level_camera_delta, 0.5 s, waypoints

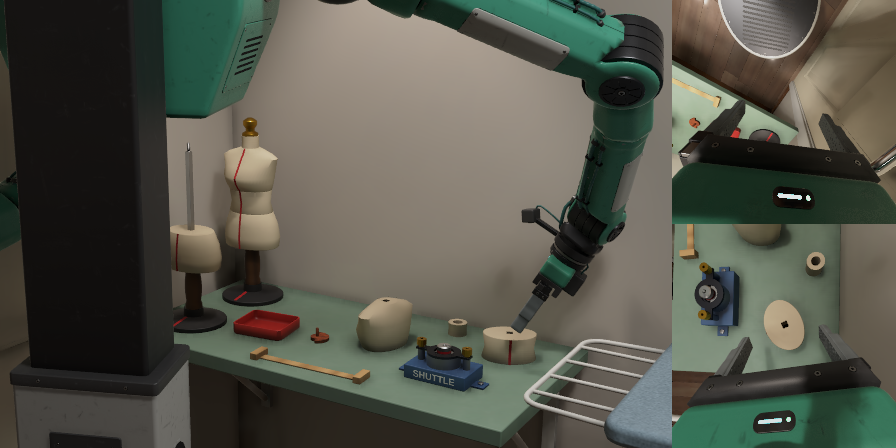R 325 575 1620, -46 87 19, 38 0 92, 100. L -338 461 1567, 0 100 0, -99 0 17, 110. Base. Camera 659, 0 25 97, 100 -1 0

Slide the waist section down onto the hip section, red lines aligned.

R476559514500501499500 L500500500500500500500
